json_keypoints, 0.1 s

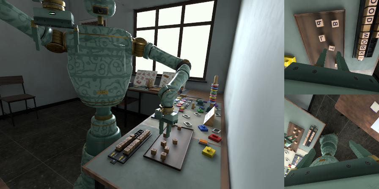R 385 -147 469, 0 0 -100, 0 -100 0, 110. L 397 300 78, -1 1 -100, -88 -47 1, 31. Base. Camera 965 6 437, -93 27 -24, 27 96 4
{"right": {"points": [385.3, -147.0, 589.3, 384.9, -82.1, 469.3, 384.7, -212.1, 469.3]}, "left": {"points": [398.0, 299.2, 198.1, 374.3, 287.8, 78.3, 419.3, 311.8, 77.9]}, "base": [0.0, 0.0, 0.000]}

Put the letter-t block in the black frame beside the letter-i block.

{"left": {"points": [397.4, 299.6, 189.7, 373.8, 288.3, 69.8, 418.7, 312.3, 69.5]}}
